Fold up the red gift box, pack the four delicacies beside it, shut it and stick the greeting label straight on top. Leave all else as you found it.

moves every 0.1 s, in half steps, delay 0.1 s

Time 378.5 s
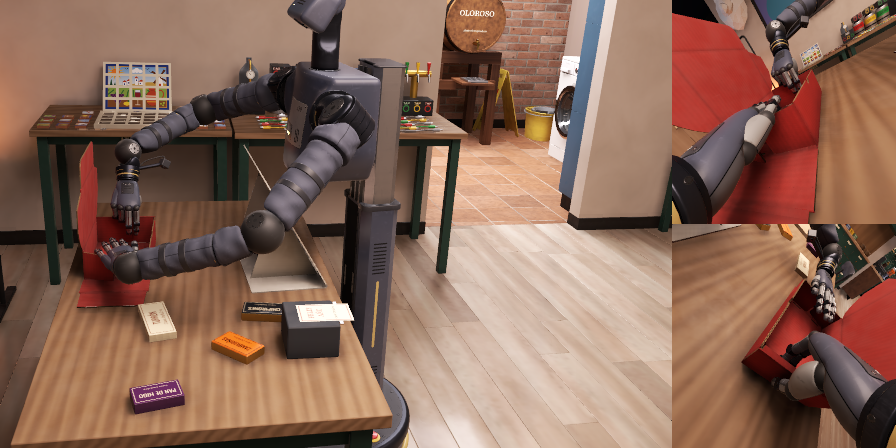C520 R369687727496600503520504402007t517532625i523554624m506554623r490543551l478541551e405619811 L380695669489584553545552428026t549394574i526359601m505346602r483355598l460379586e466642617

R500554513504502491500
hold
hold
R501532511498502488500t499508498r500500502
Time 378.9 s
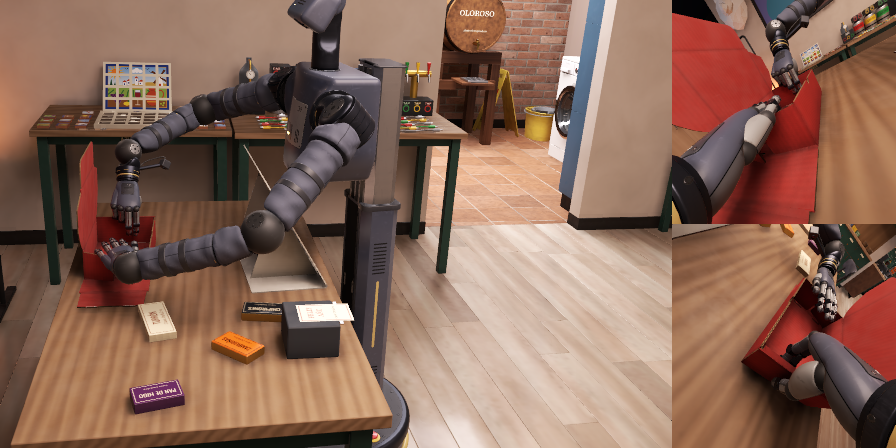C520 R369688727495600504520505402007t517532625i523554624m506554623r490542551l478541551e405619811 L380695669489584553545552428027t549394574i526359601m505346602r483355598l460379586e466642617

R502514508493502488500t500501500i500499500r500500501 Li500501500l500501502
R501504506489500488500t500498500i500501500m500501500 Li500497496
R501494506488502491500t501498500i500503500m500503500 Ll499501502
R499494510t501497499i500505500m500505500r500500499 Lt500501502l498502502
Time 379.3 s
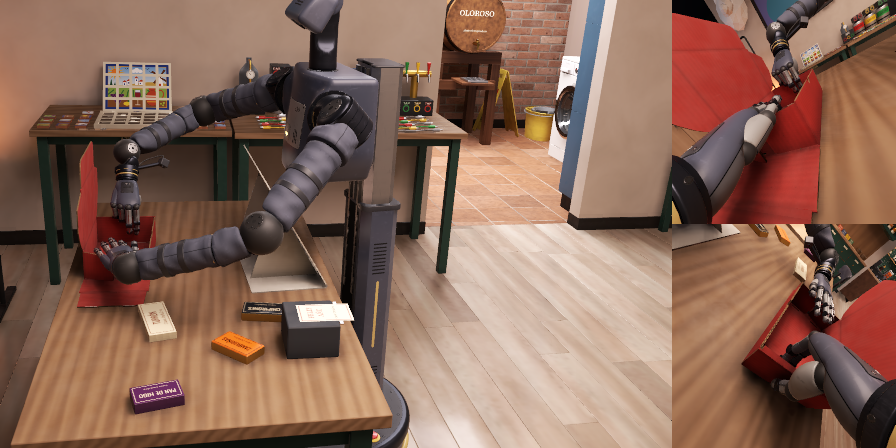C520 R370686727500600498520498402011t516530626i523555624m506555623r490543552l478541551e406619813 L380695669488584553545552428027t550395574i526360601m505346602r483355598l461376584e466642617

R496500509501500497500t500497499i500506500m500506500r500499502l500499501 Ll498502502
R495512507504500498500t499499499i500506500m500507501r500500506 Ll498502502
R495520507504500500500t499501500i500505501m501506502r500498507l501498505 Ll498503503
Rt499502500i500504501m501505502r500498509l501499503 Li500501500
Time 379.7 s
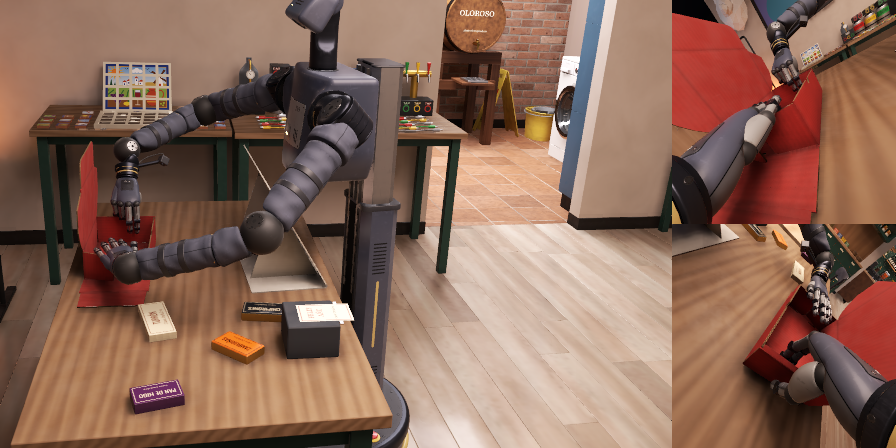C520 R370686728500600499520499402021t516528625i524564625m506564624r490542555l478540553e406619814 L380695669488584553545552428027t549394574i526359601m505346602r483355598l460376584e466642617

Rm500501501r500498513 Li501497496l498504504
R498522505m500499500r500500513l501500502 Lt502502502l498503504
Rt499501500r499501512
Ri500499500r499502510
